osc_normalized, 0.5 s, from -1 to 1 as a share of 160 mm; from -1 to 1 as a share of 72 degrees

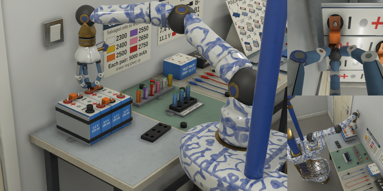R 648 71 152, 1 0 -100, -87 50 -1, 18, tips 0 -17 146, 15 9 145, -14 8 146. Base. Camera -502 1179 853, 57 -70 -43, -77 -63 2

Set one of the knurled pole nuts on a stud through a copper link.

[-0.001, -0.001, -0.071, 0.000, 0.000, 0.000, 0.95, 0.000, 0.000, 0.000, 0.000, 0.000, 0.000, 0.000, 0.000, 0.000, 0.000, 0.000, 0.000]
